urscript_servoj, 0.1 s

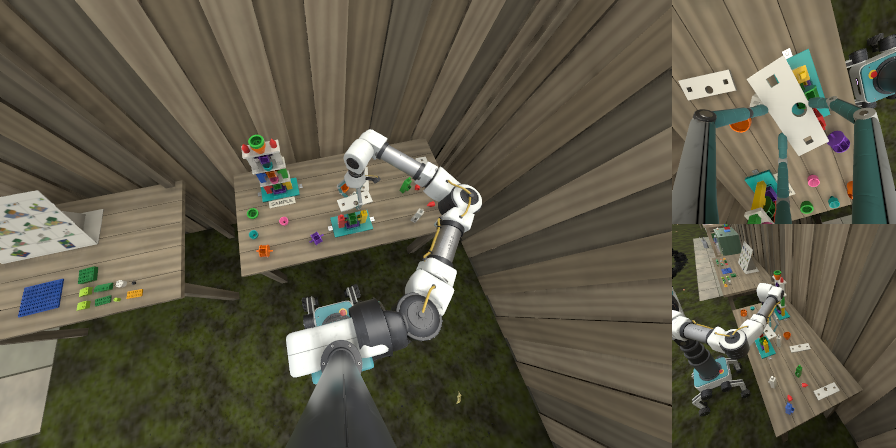R joints 88 48 -79 94 -95 96 99, 556 -201 181, -1 -1 -100, -58 81 0, 61, tips 0 -33 198, 43 22 200, -26 13 198. Torso joints 282. Base. Camera 114 -21 1081, 35 -8 -93, -23 -97 0
servoj([1.5437, 0.8427, -1.3853, 1.6328, -1.6500, 1.6816, 1.7273])
rq_move(166)
set_thumb([0.000, -0.033, 0.198])
set_index([0.043, 0.022, 0.200])
set_middle([-0.026, 0.013, 0.198])
set_torso([0.282])
set_base([0.000, 0.000, 0.0000])

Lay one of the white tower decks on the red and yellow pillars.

servoj([1.5216, 0.8291, -1.3883, 1.6272, -1.6633, 1.6552, 1.7891])
rq_move(187)
set_thumb([0.000, -0.022, 0.195])
set_index([0.014, 0.008, 0.194])
set_middle([-0.015, 0.009, 0.195])
set_base([0.000, 0.000, 0.0004])
